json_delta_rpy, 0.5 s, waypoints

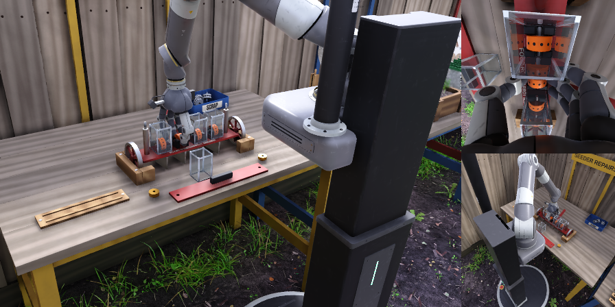R 537 218 93, 0 -3 -100, 100 8 0, 38, tips 0 -33 176, 30 34 178, 0 28 179, -30 34 178. Base. Camera -634 756 719, 74 -48 -47, -52 -85 4

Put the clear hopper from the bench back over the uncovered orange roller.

{"arm": {"position": {"x": -7.3, "y": -1.1, "z": 72.9}, "grip": 0.38, "thumb": {"thumb_x": 0.0, "thumb_y": -8.0, "thumb_z": 0.0}, "index": {"index_x": 0.0, "index_y": 6.4, "index_z": 0.0}, "middle": {"middle_x": 0.0, "middle_y": 12.7, "middle_z": -1.0}, "ring": {"ring_x": 0.0, "ring_y": 6.4, "ring_z": 0.0}}}
